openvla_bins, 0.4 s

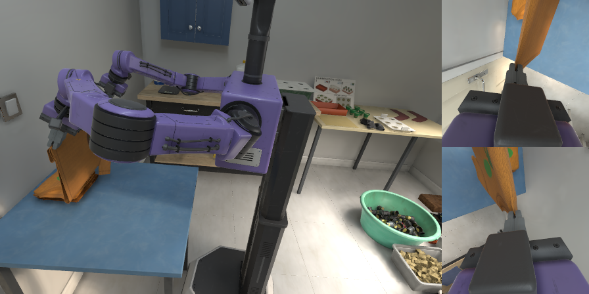R -492 -183 995, -57 72 40, -82 -49 -28, 3. L -490 -12 694, -57 72 41, 82 49 29, 4. Base. Camera 1507, 9 -87 -49

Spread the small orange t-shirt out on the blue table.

132 140 135 129 129 127 0 133 140 135 127 129 127 0 128 128 128
